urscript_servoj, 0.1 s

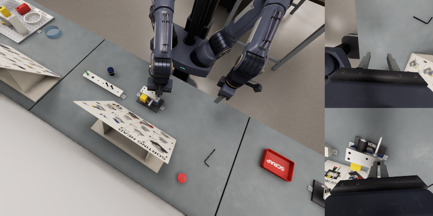R joints -45 53 -22 69 1 70 3, 506 57 967, -1 1 -100, -44 90 1, 8. L joints -28 8 -37 97 -16 74 86, 403 320 1057, 0 0 -100, 100 0 0, 48. Torso joints 494. Base. Camera 838 204 1648, -37 -13 -92, -50 86 9
servoj([-0.7828, 0.9316, -0.3806, 1.2105, 0.0092, 1.2163, 0.0566]) # right
rq_move(237) # right
servoj([-0.4967, 0.1382, -0.6504, 1.6978, -0.2744, 1.2855, 1.4941]) # left
rq_move(144) # left
set_torso([0.494])
set_base([0.000, 0.000, 0.0000])

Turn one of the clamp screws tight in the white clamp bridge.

servoj([-0.8430, 0.9530, -0.4953, 1.2119, 0.0999, 1.2119, 0.5148]) # right
rq_move(255) # right
rq_move(145) # left
